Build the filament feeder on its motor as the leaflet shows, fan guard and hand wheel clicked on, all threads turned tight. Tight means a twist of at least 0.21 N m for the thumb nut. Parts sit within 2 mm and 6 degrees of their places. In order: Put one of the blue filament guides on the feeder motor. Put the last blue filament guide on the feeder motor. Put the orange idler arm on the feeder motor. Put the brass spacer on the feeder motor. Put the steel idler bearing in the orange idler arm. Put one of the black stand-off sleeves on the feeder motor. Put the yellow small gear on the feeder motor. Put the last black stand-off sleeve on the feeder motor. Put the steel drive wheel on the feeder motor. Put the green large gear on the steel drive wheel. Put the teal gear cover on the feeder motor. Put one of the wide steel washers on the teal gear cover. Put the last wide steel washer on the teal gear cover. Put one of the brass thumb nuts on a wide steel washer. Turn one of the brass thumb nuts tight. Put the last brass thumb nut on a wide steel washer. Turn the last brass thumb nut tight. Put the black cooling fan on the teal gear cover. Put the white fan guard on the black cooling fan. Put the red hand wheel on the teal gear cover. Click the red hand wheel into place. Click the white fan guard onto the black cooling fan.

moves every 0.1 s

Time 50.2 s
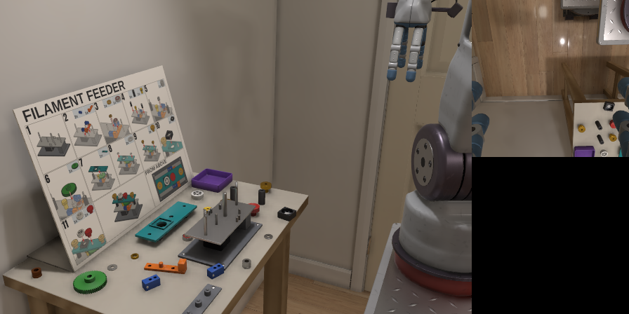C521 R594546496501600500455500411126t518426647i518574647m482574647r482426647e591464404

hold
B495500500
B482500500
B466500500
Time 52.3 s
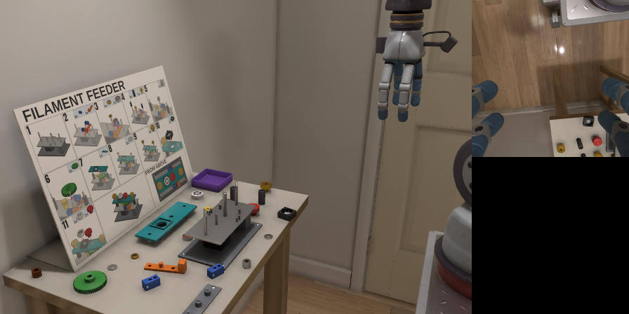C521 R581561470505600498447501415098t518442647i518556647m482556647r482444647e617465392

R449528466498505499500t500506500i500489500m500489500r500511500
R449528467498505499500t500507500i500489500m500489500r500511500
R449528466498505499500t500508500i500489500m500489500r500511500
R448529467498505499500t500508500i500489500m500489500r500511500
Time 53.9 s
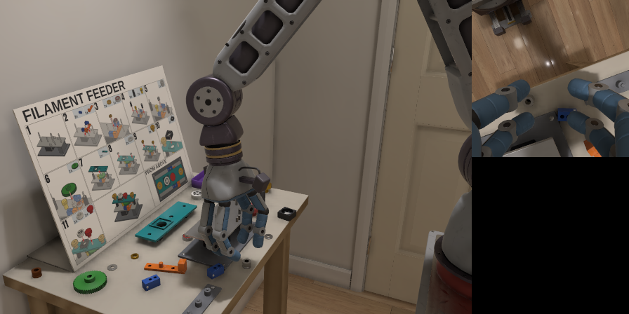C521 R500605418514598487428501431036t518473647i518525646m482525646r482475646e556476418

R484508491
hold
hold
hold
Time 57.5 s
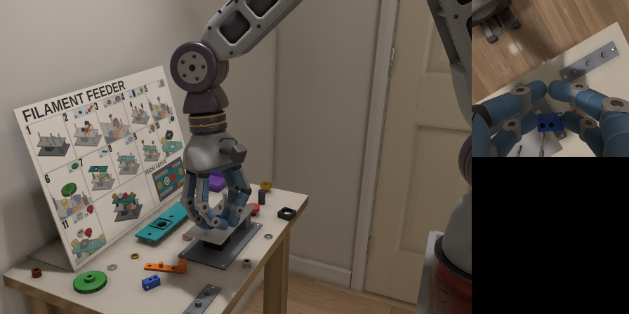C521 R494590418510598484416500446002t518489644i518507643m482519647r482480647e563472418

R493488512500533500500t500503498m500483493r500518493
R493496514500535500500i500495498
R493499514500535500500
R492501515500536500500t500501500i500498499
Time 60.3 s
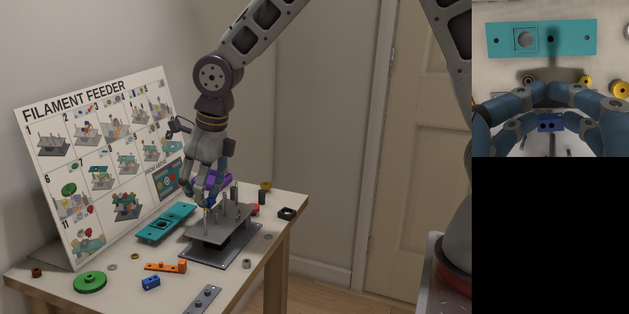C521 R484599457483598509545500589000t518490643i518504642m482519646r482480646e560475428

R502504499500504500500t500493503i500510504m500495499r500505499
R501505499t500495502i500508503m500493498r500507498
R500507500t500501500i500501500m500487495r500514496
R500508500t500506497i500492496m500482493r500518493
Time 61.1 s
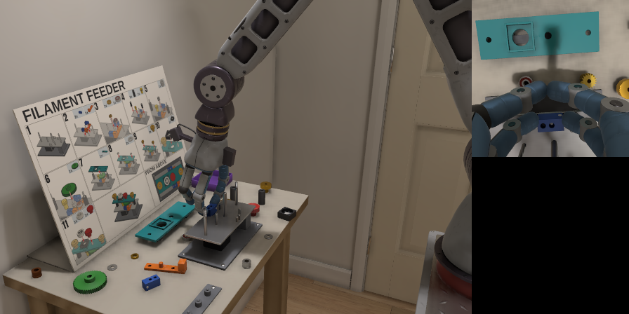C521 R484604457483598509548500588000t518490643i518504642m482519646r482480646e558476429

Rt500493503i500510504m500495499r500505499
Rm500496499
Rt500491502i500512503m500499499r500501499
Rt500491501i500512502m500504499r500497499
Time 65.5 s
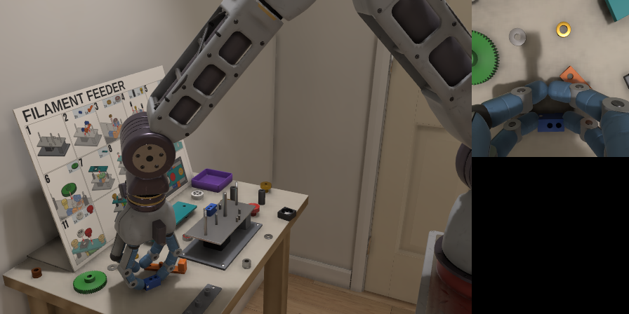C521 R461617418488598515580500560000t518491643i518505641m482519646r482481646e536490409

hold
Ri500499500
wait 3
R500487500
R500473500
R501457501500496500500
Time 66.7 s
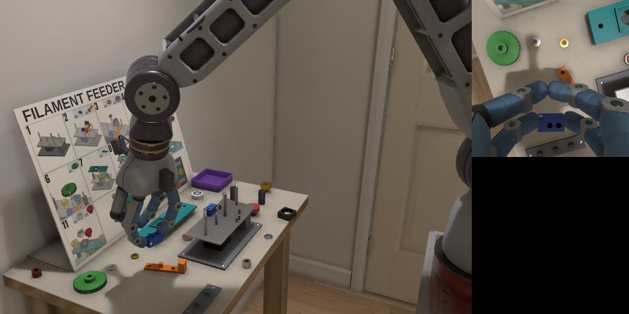C521 R463596419485598513567500575000t518491643i518505642m482519646r482481646e550479411

R510490507500464500500
R511495507500464500500
R511496507500464500500
R512497507500463500500
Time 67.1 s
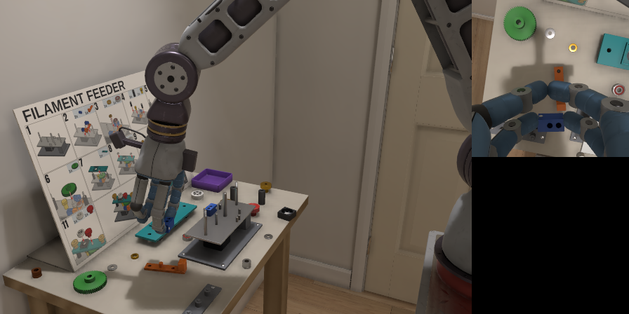C521 R467592422481598503516500599000t518491643i518505642m482519646r482481646e556476415

R513497507500463500500
R514497507500464500500
R514496506500464500500
R515496507500463500500
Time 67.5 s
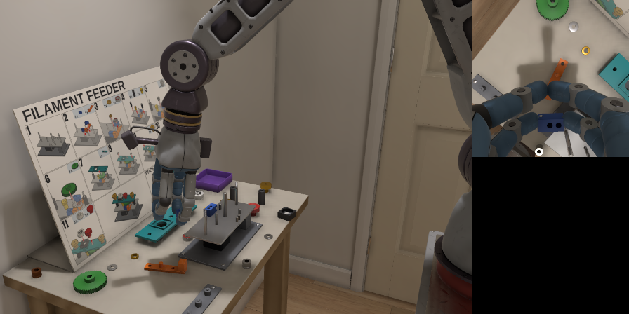C521 R473591424482598494466500594000t518491643i518505642m482519646r482481646e560474418

R516496507500463500500
R517497508500464499500
R517497508500464499500
R517497509500463500500
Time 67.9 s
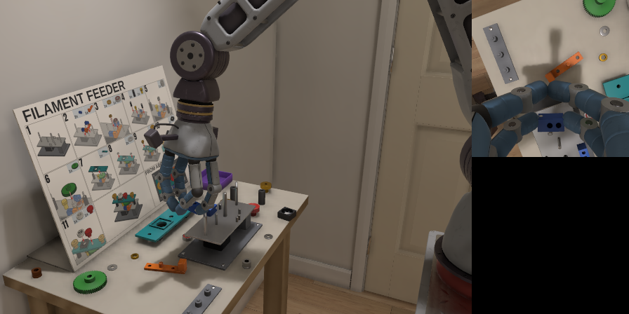C521 R479590427487598487428500570000t518491643i518505642m482519646r482481646e563473421

R517497509500463500500
R518497510500464500500
R518497510500464500500
R519497511500464500500
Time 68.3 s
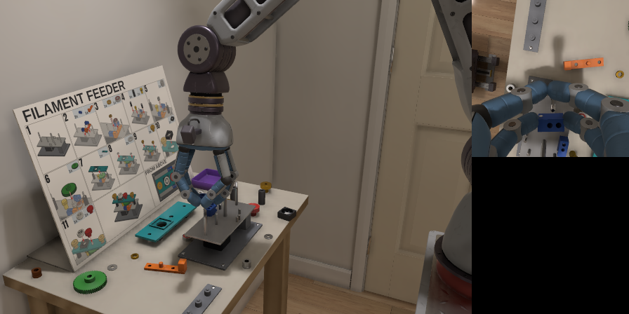C521 R488588431496598481402500519000t518491643i518505642m482519646r482481646e565472423

R518497511500463500500
R518496512500463500500
R518497513500464500500
R518497514500464500500
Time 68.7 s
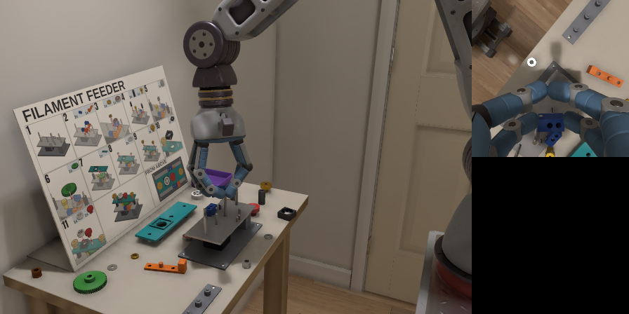C521 R496587436505598482405499468000t518491643i518505642m482519646r482481646e566471424

R518498515500464500500
R517500515500464500500
R517505515501465500500
R515516514501467500500
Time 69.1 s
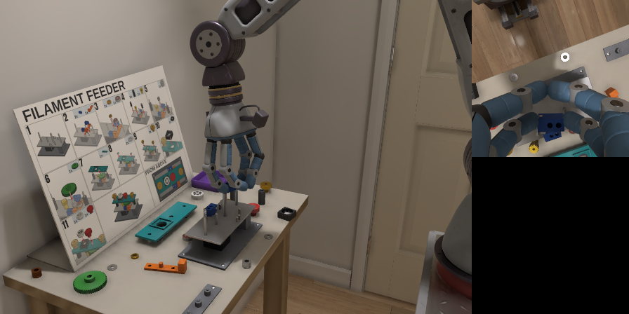C521 R503587442513598487433499426000t518491643i518505642m482519646r482481646e567471425

R513526513500472499500
R508531508500482499500
R504528503
R501517500
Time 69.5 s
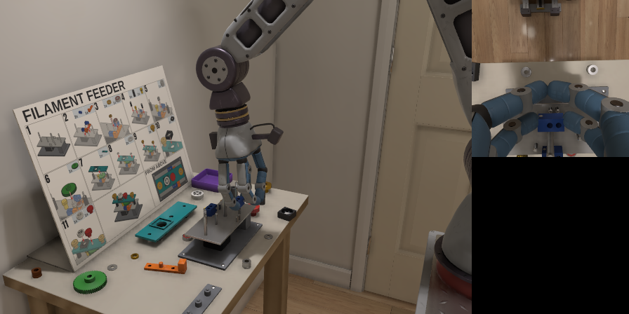C521 R507598445517598491456500410000t518491643i518505642m482519646r482481646e562474427

hold
R500500500
hold
hold
R500502499
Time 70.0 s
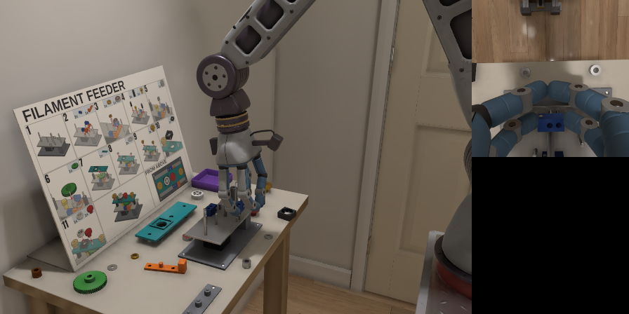C521 R507600445517598491455500410000t518491643i518505642m482519646r482481646e561474428

R500504499
R500506499
R501506500
R500508500
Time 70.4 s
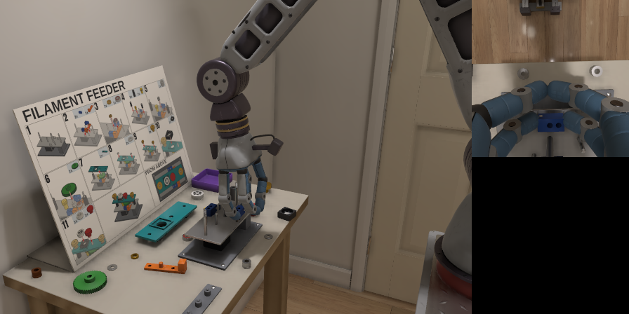C521 R507602445517598491455500411000t518491643i518505642m482519646r482481646e560475428

R500509500
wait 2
R500500500
hold
Rm500484494
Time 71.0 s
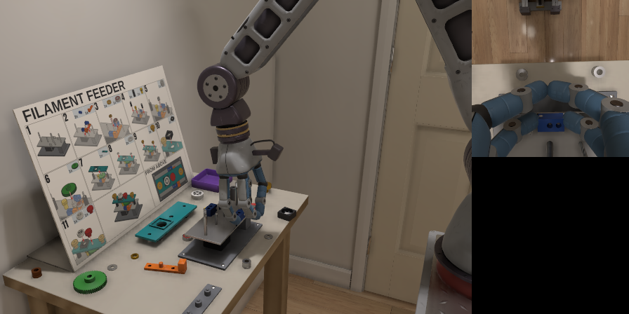C521 R507604445517598491455500411000t518491643i518505642m482519646r482481646e559476428

Rt500497501i500504501m500489496r500511496
Rt500490503i500513504m500498499r500502499
Rt500485504i500519505m500505500r500495501
Ri500516504m500506500r500494501
Rt500493501i500510502r500494501
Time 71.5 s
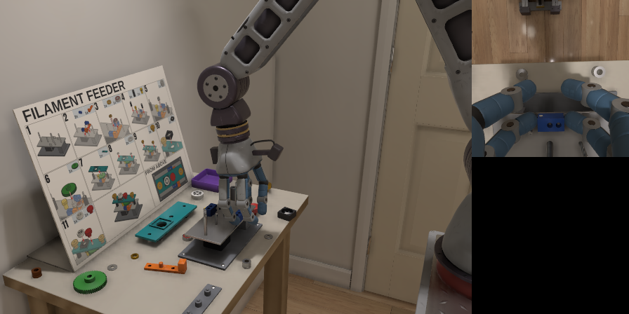C521 R507604445517598491455500411023t518479646i518518646m482522646r482478646e559476428

Rr500497500
Rm500501500r500499500
hold
Rm500499500
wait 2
R500488500t500503500i500496500m500497500r500504500
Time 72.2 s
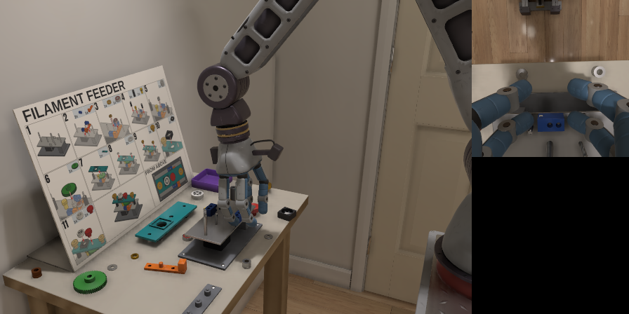C521 R507604445517598491455500411034t518475647i518525647m482525646r482474647e559476428

R498475498500499500500t500501499i500497499m500498499r500503499
R489464491498497497500t500505499i500492498m500493498r500508498
R478464483497494492500t500502500i500498500m500498500r500502500
R465475473495490488500i500497500m500498500r500503500
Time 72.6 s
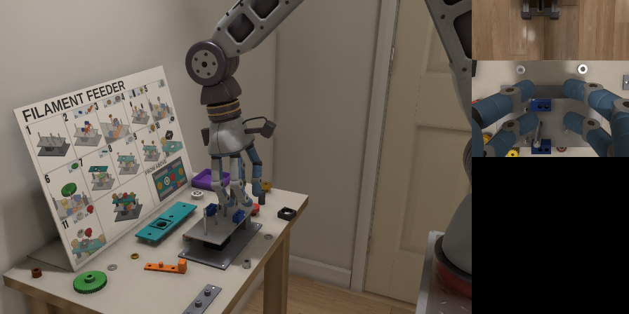C521 R504593443520598490458500409025t518478646i518520646m482521645r482479646e561474426

R457489466494488485500t500506499i500492498m500492499r500509498
R453502463494487483500t500499500i500501500m500501500r500499500
R455508464495487483500t500500501i500503501m500501501r500498501
R465522472497490487500
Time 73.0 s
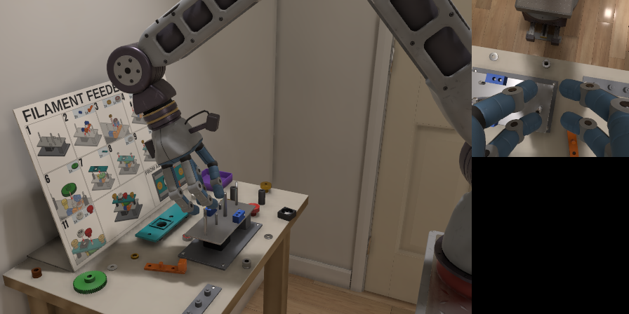C521 R486589428544589489476500403022t518480646i518518646m482519646r482482646e539488422

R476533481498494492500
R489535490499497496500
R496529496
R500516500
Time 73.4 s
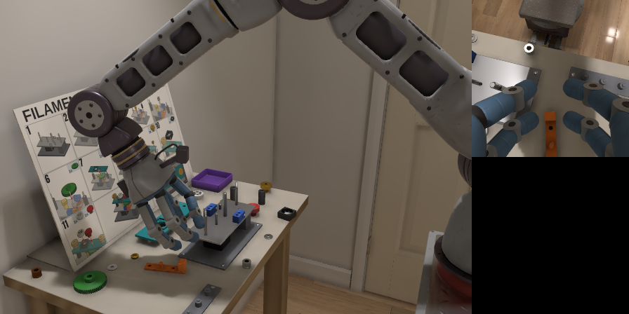C521 R480601423552585490481500402025t518480647i518520647m482520647r482480647e527500420

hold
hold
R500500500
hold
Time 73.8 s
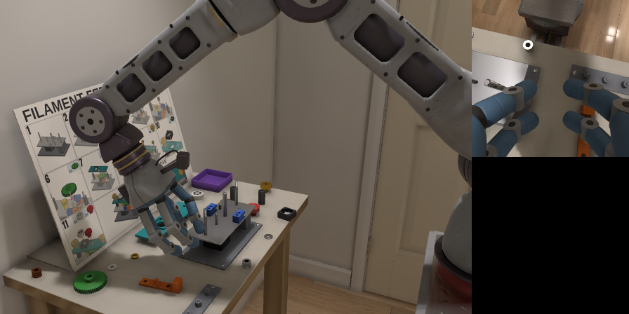C521 R479603423552585490481500402025t518480647i518520647m482520647r482480647e526500420

hold
R501500491500502503500t500498500i500502500m500502500r500498500
R502500480501505506500t500497500i500503500m500503500r500497500
R504500469502507510500
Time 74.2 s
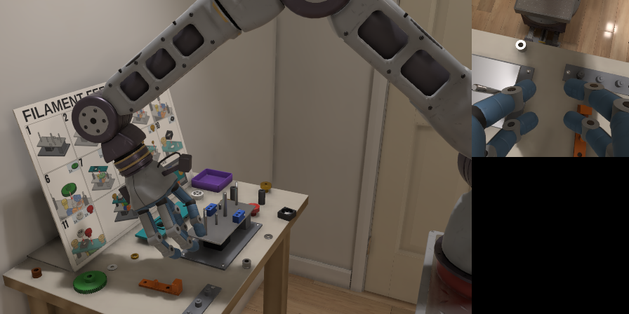C521 R480603419548587489478500402027t518478647i518522647m482522647r482479647e528498418

R504501465503508512500
R504500469503507511500
R502500477502506508500
R501500488
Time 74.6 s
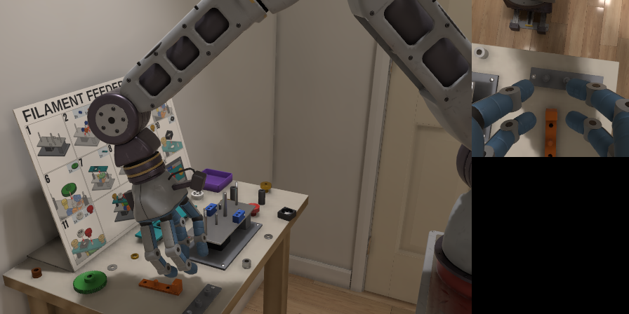C521 R481604407534593489469500405030t518477647i518523647m482523647r482477647e536490412

R501500496500501502500
hold
R500500500
hold
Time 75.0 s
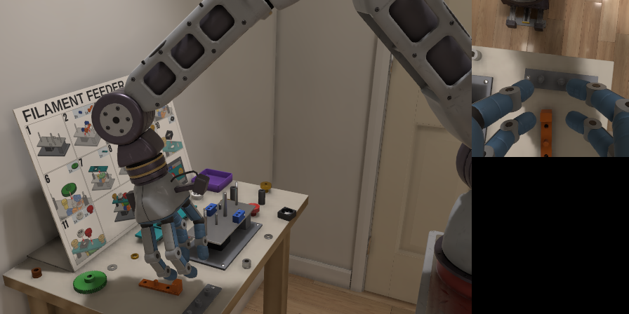C521 R481604406532594489468500405030t518477647i518523647m482523647r482477647e537489412

hold
R499501503503502509500
R498502506506504516500
R499500505505503514500
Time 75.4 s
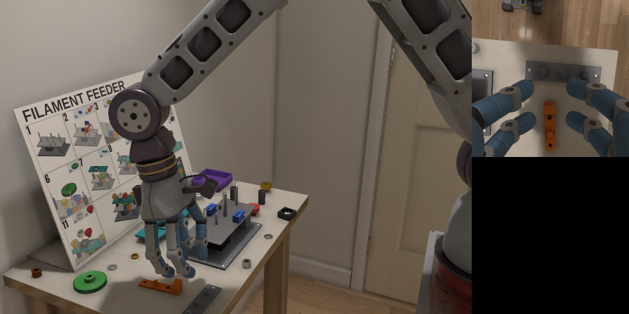C521 R480604408519598493465500406030t518477647i518523647m482523647r482477647e541486412

hold
hold
hold
R500512501
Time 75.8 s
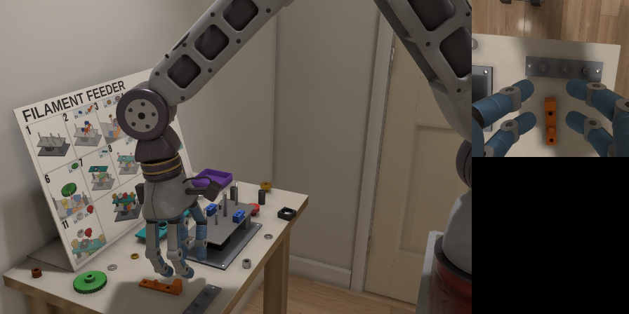C521 R480605408516598494465500406030t518477647i518523647m482523647r482477647e543484411

R500523501
R500526501
R501519500
R500510500
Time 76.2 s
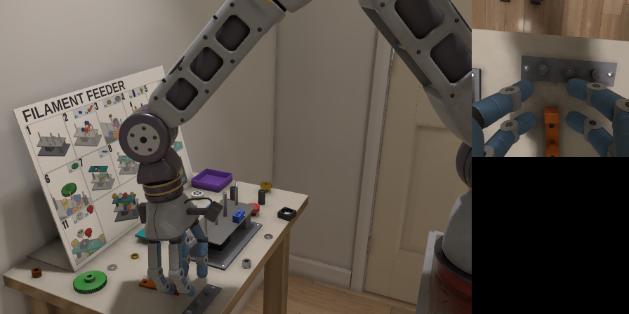C521 R480614408517598494465500406030t518477647i518523647m482523647r482477647e538488411

hold
R500500500
hold
Rt500503500i500498500m500498500r500502500
Rt500506500i500495500m500495500r500505500
R500501500t500506500i500495500r500505500
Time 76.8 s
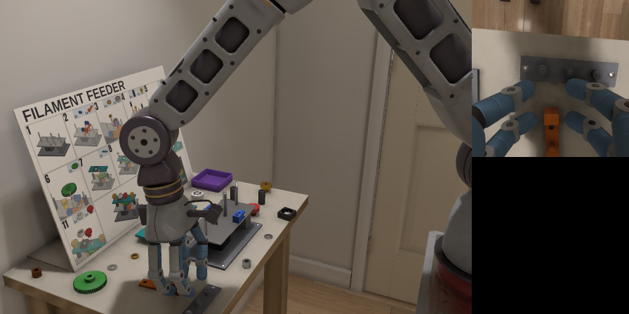C521 R480614408516598494465500406026t518480647i518522647m482522647r482479647e538488411

Rt500506500i500495500m500495500r500505500
Rt500506500i500495500m500495500r500506500
Rt500506500i500495500m500495500r500505500
Rt500506500i500495500m500495500r500506500
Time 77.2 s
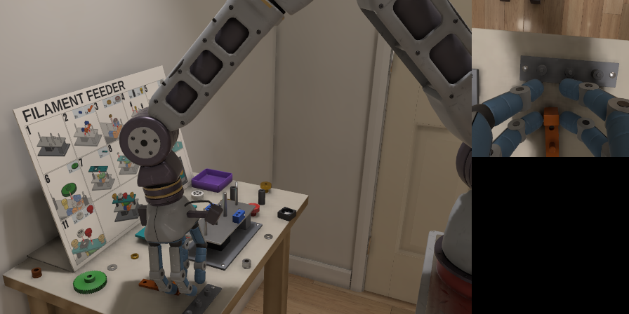C521 R480615408516598494465500406014t518486647i518516647m482516647r482484647e538488411

Rt500506500i500495500m500495500r500506500
Rt500506500i500495500m500500499r500501500
Rt500505500i500494500r500500499
Ri500494500
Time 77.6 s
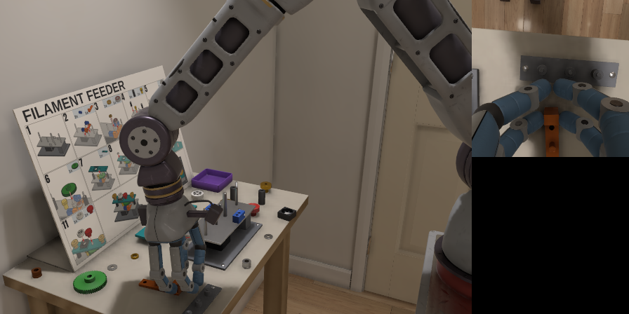C521 R480614408516598494465500406000t518495647i518510647m482516647r482486648e538488411

Ri500494500m500499500
Rt500504498i500496498m500496499r500507498
Ri500495497m500494499r500508498
Rt500506497i500495497m500494498r500508498
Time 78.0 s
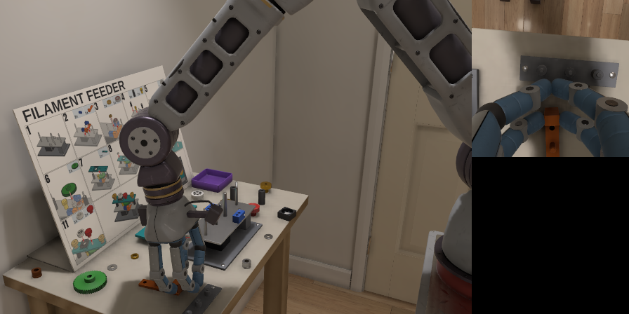C521 R480615408516598494465500406000t518495647i518508647m482516647r482487647e538488411

Rt500505498
hold
hold
R500489500t500504498
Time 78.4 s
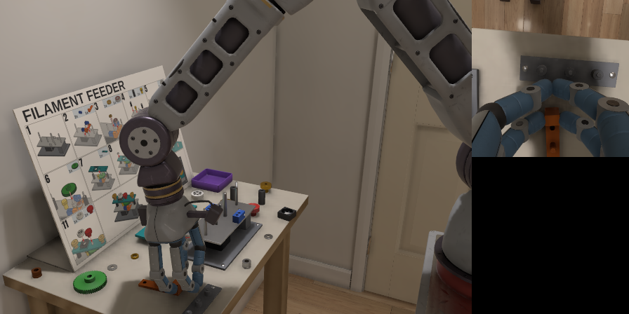C521 R480615408516598494465500406000t518496647i518508647m482516647r482487647e538488411

R500476500i500495498
R501461501t500503498
R503453504
R511451515500501500500
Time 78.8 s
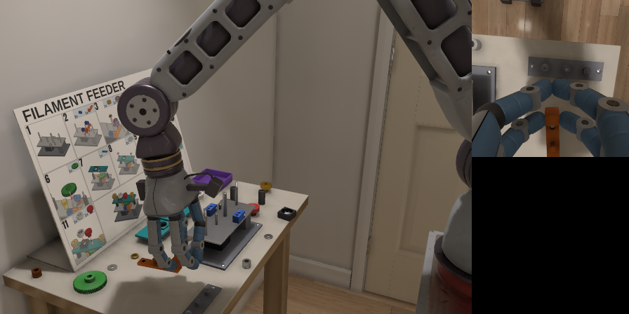C521 R480601409516598494465500406000t518496646i518508647m482516647r482487647e545482412

R519458527
R527469538500502500500i500496498
R530478542500503500500
R533483545500504499500
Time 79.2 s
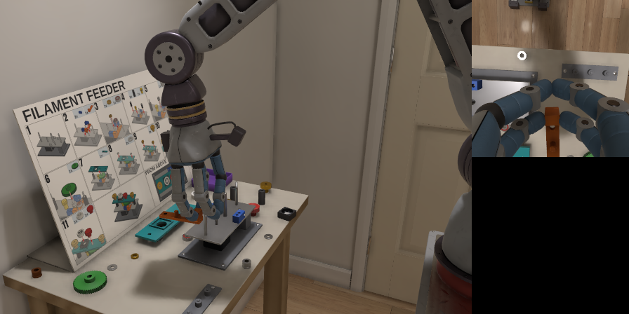C521 R490587422515599493462499407000t518496646i518508647m482516647r482487647e559474417

R533483545501504499500
R533483545501503499500
R531486544501503500500t500503499
R528499541500503500500i500496498
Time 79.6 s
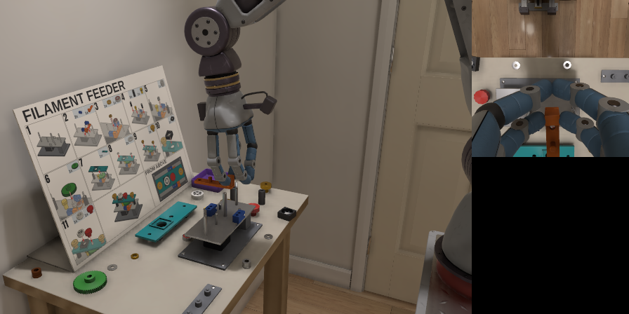C521 R504580441515599493458500409000t518496646i518508647m482516647r482487647e571469422

R525513534
R515529521500501499500
R507537509t500502498
R501537502
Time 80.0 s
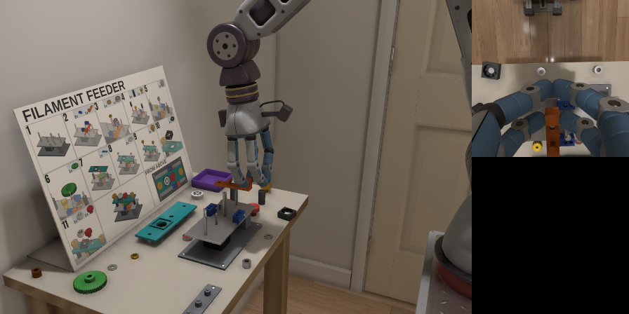C521 R511588450516598491456499410000t518496646i518509646m482516647r482487647e570470427

R500528500501500500500
R500516500
hold
hold
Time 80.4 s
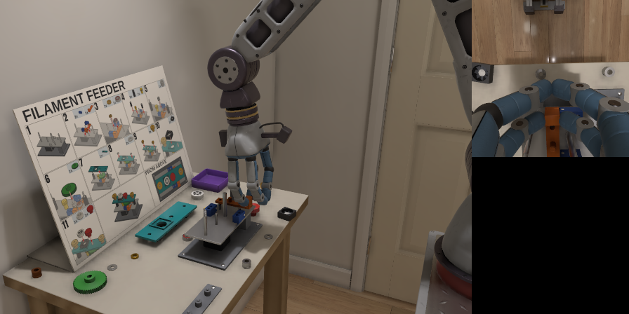C521 R511598450516598492456500410000t518495646i518508646m482516647r482487647e565472429

Ri500497499
hold
R499501499500501500500
R499503499
R499504499
R500505499
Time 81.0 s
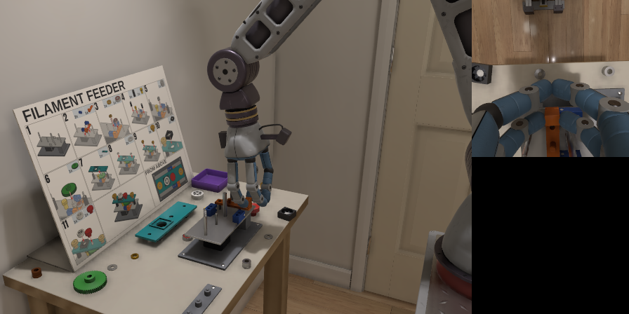C521 R511598450516598492455500411000t518495646i518508646m482516647r482487647e565473429

R500506500
R500505500
R500503500
hold
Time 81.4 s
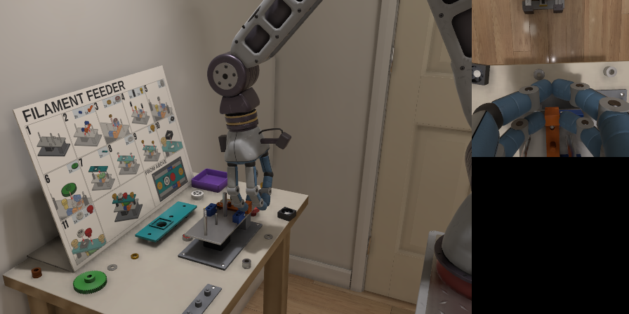C521 R511600450516598492455500411000t518495646i518508646m482516647r482487647e564473429

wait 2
Rt500501499i500498499m500495498r500505498
Rt500494500i500504500m500498499r500501499
Rt500486501i500511501m500502500r500496500
Rt500485501i500512501m500503500r500494500
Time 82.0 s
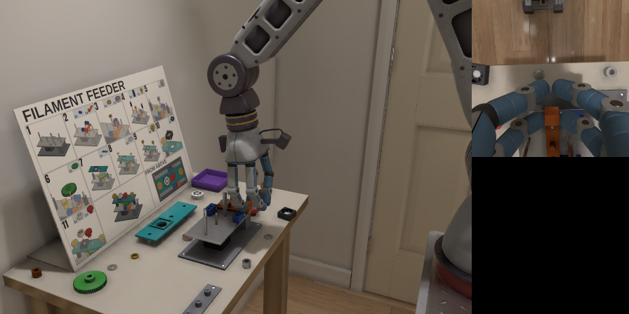C521 R511600450516598492455500411006t518490646i518512646m482516647r482486647e564473429

Rm500503500r500494500
Rt500496500i500504500r500496500
Rr500499500
Rt500501500
hold
Ri500499500
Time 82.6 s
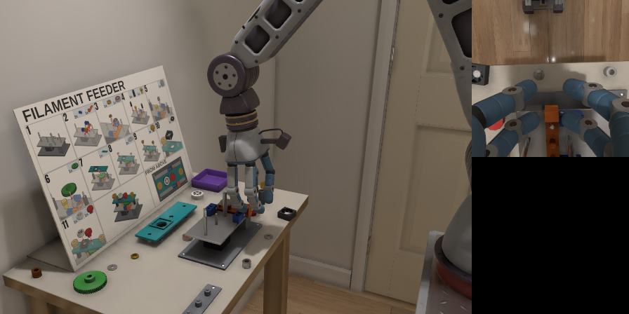C521 R511600450516598492455500411023t518481646i518519647m482519647r482481647e564473429

Rt500501500
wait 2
R500495500
R500491500
hold
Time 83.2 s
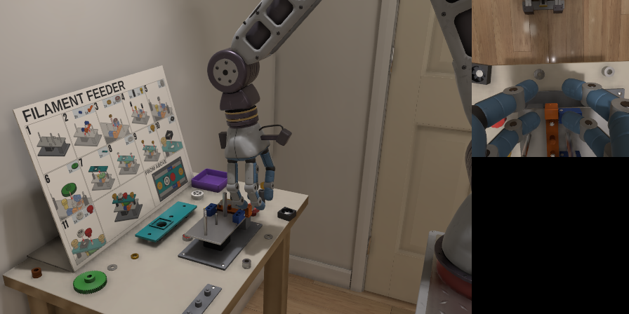C521 R511599450516598492455500411022t518481646i518519647m482519647r482481647e565473429

R500498500
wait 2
Rt500497501i500502501m500503501r500497501
Rt500484505i500516504m500516504r500484504
Rt500464505i500535504m500535504r500465504
Rt500455500i500547500m500547500r500453500
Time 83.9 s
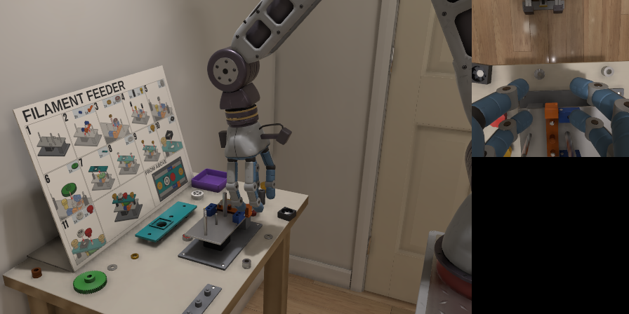C521 R511598450516598492455500411053t518465651i518534651m482534651r482466651e565472429

Rt500462495i500540496m500540496r500460496
Rt500478495
hold
hold
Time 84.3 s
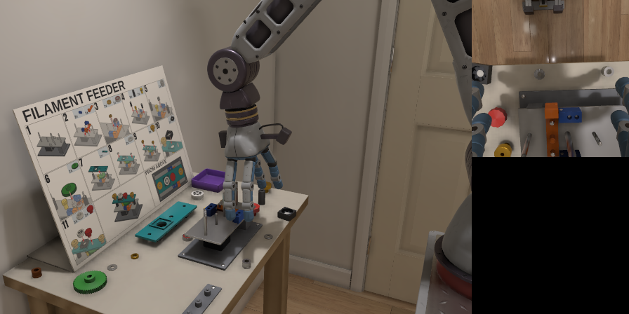C521 R511598450516598492455500411126t518427647i518572647m482572647r482428647e565472429

Rr500498499
hold
R498493500500501500500t500508500i500497500m500497500r500503500
R495482499500502500500t500512500i500494500m500493500r500507500
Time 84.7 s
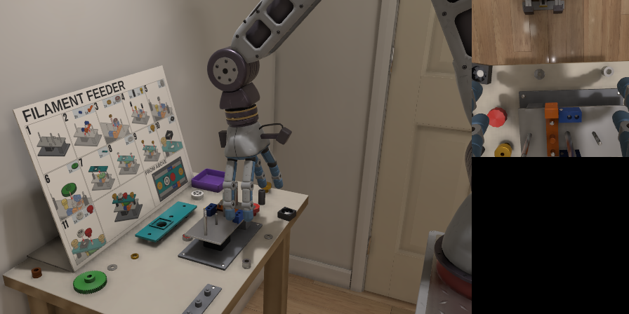C521 R511597450516598492454500411126t518428647i518573647m482573647r482427647e565472428

R488476495500506500500t500511500i500491500m500490500r500510500
R477478491500510499500t500508499i500490499m500490499r500510499
R468486488499514499500t500506499i500490499m500490499r500510499
R463494487499516499500t500505500i500490500m500490500r500510500
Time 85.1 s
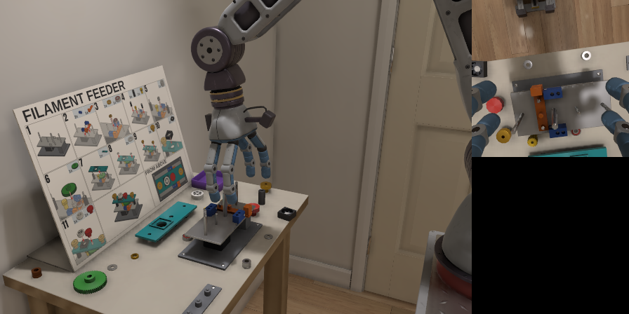C521 R502589447515598490443500418103t518441647i518560647m482560647r482440646e565472427

R461500486499517499500t500505500i500490500m500489500r500511500
R460502486499518499500t500505500i500489500m500489500r500511500
R461502486499518499500t500506500i500489499m500488498r500512498
R461502486499517500500t500507500i500489494m500488493r500512493
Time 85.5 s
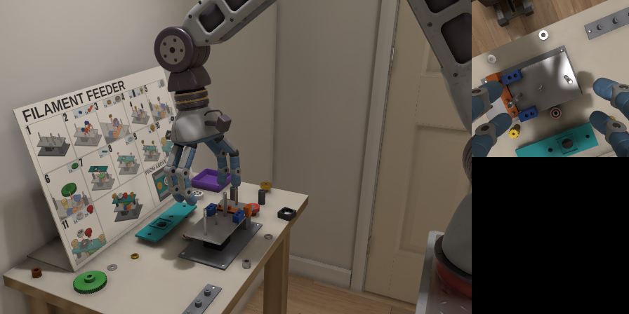C521 R486589441514598485425501434084t518448647i518548646m482547646r482453646e554478427

R460502486498517500500t500508500i500489490m500488489r500512489
R460502486498517500500t500508497i500489486m500489486r500511486
R460503487498518500500t500508494i500490489m500490490r500510490
R461503487499517500500t500508491i500490494m500490495r500510495
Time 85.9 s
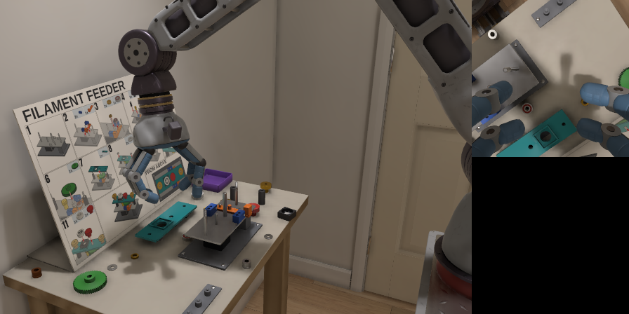C521 R472590436511598481412500452062t518457645i518534635m482533634r482467634e544485427

R463507488499516500500t500509488i500490498m500490499r500510499
R468513489499514500500t500510490i500494499m500495500r500505500
R475520492499511500500t500510494i500494500m500495500r500505500
R484526495499507500500t500508498i500495500r500503500
